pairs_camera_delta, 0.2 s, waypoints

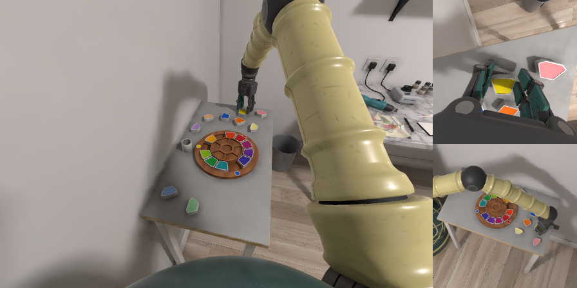R 154 -196 1020, 0 72 70, 74 47 -48, 48. Base. Camera 608, 0 -71 -70

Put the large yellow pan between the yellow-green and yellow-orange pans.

position x=+0 y=-1 z=+0 grip=-7 | base forward=+0 left=+0 turn_left=+0.0
